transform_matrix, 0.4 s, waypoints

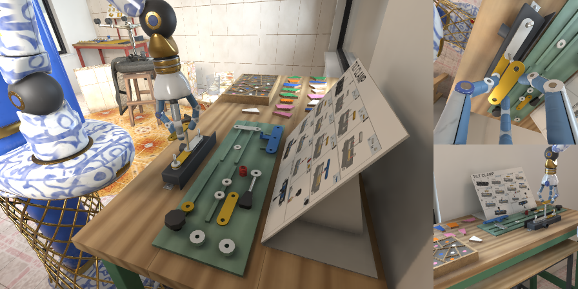R 414 90 979, 5 0 -100, 100 2 5, 40, tips 0 -21 146, 28 16 145, -27 15 145. Base. Camera 703 -356 1246, -34 79 -52, 93 36 -6
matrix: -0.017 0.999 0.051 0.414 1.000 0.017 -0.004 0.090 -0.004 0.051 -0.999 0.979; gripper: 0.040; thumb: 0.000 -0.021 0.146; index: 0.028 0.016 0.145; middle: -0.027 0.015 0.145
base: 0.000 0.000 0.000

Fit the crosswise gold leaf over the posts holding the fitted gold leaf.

matrix: -0.025 0.996 0.083 0.407 1.000 0.025 0.001 0.092 -0.001 0.083 -0.997 0.975; gripper: 0.025; thumb: 0.000 -0.012 0.142; index: 0.029 0.010 0.144; middle: -0.028 0.008 0.144
